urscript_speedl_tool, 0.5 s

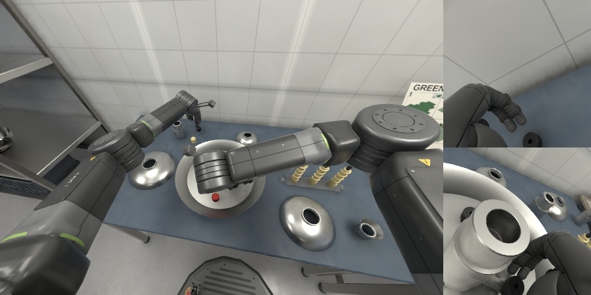R 33 438 245, -1 100 0, 65 1 76, 30, tips 14 24 125, 24 68 125, 6 70 125, -10 42 59, -22 40 54. L -141 503 631, 0 100 0, 8 0 -100, 33, tips 15 -23 124, 24 -71 126, 6 -71 125, -10 -41 66, -21 -39 59. Base. Head 10 39. Camera 553, -2 74 67, 100 3 0

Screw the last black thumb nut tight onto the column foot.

speedl(in_tool([0.014, 0.041, -0.002, 0.00, 0.00, 0.29]), a=5) # right
rq_move(171) # right
set_thumb([0.000, 0.000, 0.000]) # right
set_index([0.000, 0.002, 0.000]) # right
set_middle([0.000, 0.000, 0.000]) # right
set_ring([0.000, -0.004, 0.007]) # right
set_little([0.000, -0.003, 0.008]) # right
speedl(in_tool([0.000, 0.000, 0.000, 0.00, 0.00, 0.00]), a=5) # left
rq_move(168) # left
set_thumb([0.000, 0.000, 0.000]) # left
set_index([0.000, 0.000, 0.000]) # left
set_middle([0.000, 0.000, 0.000]) # left
set_ring([0.000, 0.000, 0.000]) # left
set_little([0.000, 0.000, 0.000]) # left
set_base([0.000, 0.000, 0.000])
set_head([0.00, 0.00])
